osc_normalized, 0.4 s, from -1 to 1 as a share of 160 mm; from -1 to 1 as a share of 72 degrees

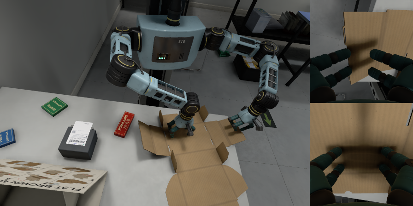R 426 7 15, 0 0 -100, 1 -100 0, 69, tips 19 -42 129, 19 43 129, -19 43 129, -19 -42 129. L 453 298 30, 1 -24 -97, 2 -97 24, 28, tips 19 20 109, 19 -24 110, -19 -24 111, -19 19 109. Base. Camera 854 -294 770, -62 21 -75, 20 97 11

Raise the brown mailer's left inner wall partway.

[-0.002, -0.002, 0.001, 0.000, 0.000, 0.000, -0.26, 0.000, 0.000, 0.000, 0.000, 0.000, 0.000, 0.000, 0.000, 0.000, 0.000, -0.007, 0.005, -0.001, -0.063, 0.147, 0.000, 0.000, 0.000, 0.65, 0.000, 0.000, 0.000, 0.000, 0.025, -0.009, 0.000, 0.022, -0.010, 0.000, 0.000, 0.000, 0.000, 0.000, 0.000]
